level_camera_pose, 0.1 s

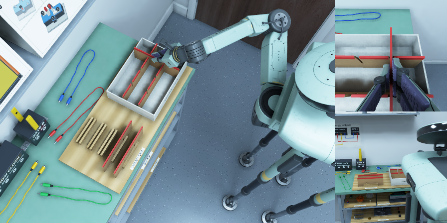R 19 1385 801, -57 76 31, 47 0 88, 3. Base. Camera 1489, 5 93 38, 100 -5 0
R505846450443576531547500588003 B500500500

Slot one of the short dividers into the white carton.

R505848450443576531547500588000
